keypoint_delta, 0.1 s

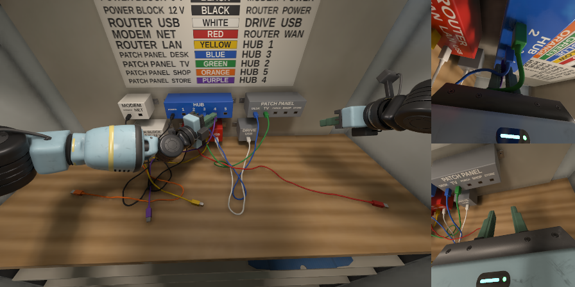R 350 252 399, -8 64 77, 100 1 9, 34. L -9 295 497, 61 -2 79, -2 -100 0, 12. Base. Head 0 40. Camera 476, 0 64 77, 100 0 0

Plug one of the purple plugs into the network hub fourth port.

R500501501501499500501499500 L499502503500512500499488500 B500500500
